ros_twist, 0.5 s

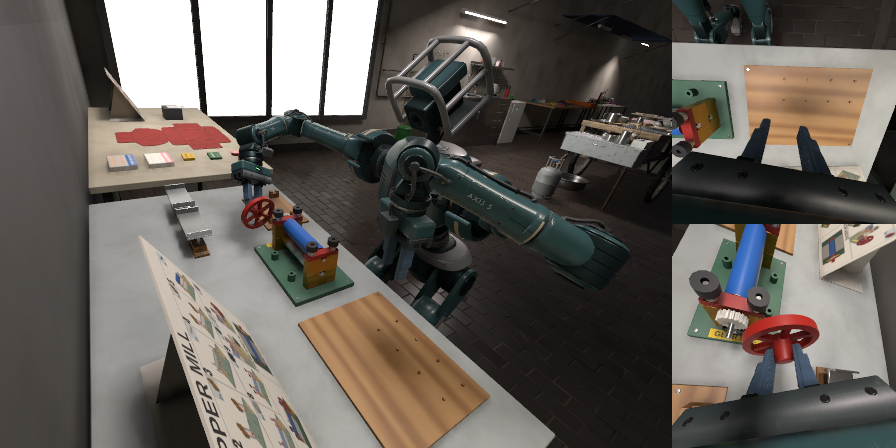R 498 -174 116, 19 61 -77, 86 27 43, 25. L 388 265 174, -1 0 -100, 20 98 0, 38. Base. Camera 790 593 522, -53 -70 -48, -82 56 11

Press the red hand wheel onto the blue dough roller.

right_twist: {linear: {x: -0.103, y: -0.041, z: -0.033}, angular: {x: 0.22, y: 0.66, z: -0.36}}
right_gripper: {position: 0.000}
left_twist: {linear: {x: 0.000, y: 0.000, z: 0.000}, angular: {x: 0.00, y: 0.00, z: 0.00}}
left_gripper: {position: 0.038}
cmd_vel: {linear: {x: 0.000, y: 0.000}, angular: {z: 0.000}}
